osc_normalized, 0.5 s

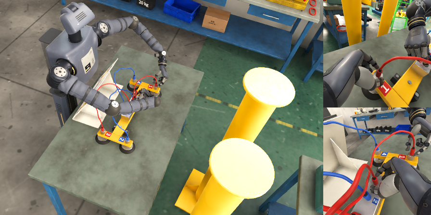R 387 114 941, -71 -11 -69, -15 99 0, 15, tips 15 26 124, 15 68 125, 6 44 74, -10 40 66, -21 39 60. L 468 300 931, -30 -66 -69, -91 41 0, 15, tips 15 -26 124, 15 -68 126, 6 -43 74, -10 -40 66, -22 -40 59. Base. Camera 862 -1107 2478, -14 61 -78, 93 35 11

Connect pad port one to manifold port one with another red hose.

[0.132, 0.005, 0.120, 0.000, 0.000, -0.015, 0.70, 0.000, 0.000, 0.000, 0.000, 0.000, 0.000, 0.000, 0.000, 0.000, 0.000, 0.000, 0.000, 0.000, 0.000, 0.000, 0.040, 0.080, 0.080, 0.000, 0.000, 0.000, 0.70, 0.000, 0.000, 0.000, 0.000, 0.000, 0.000, 0.000, 0.000, 0.000, 0.000, 0.000, 0.000, 0.000, 0.000, 0.000, 0.000, 0.000, 0.000]
